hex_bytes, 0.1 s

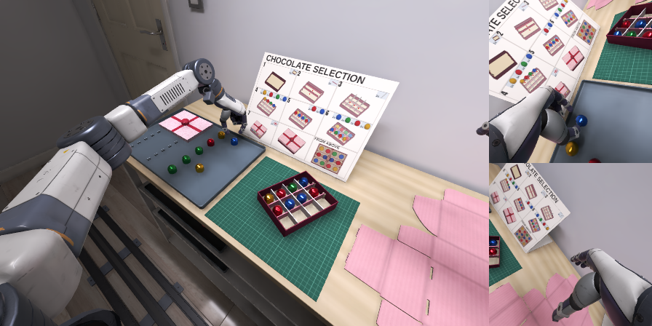R 420 210 245, 0 100 0, 27 0 96, 96, tips 15 -12 123, 21 106 124, 4 106 125, -13 107 122, -28 104 102. L -37 422 595, -6 100 -1, -97 -6 -21, 18, tips 15 -24 124, 15 -70 126, 6 -43 74, -10 -41 66, -22 -39 60. Base. Head 15 44. Camera 482, 0 70 72, 100 0 0

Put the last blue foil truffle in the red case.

8008008008008008000008008008008008008008008008008008008008008008008017FA851800800800D01800800800800800800800800800800800800800800800800800800800800
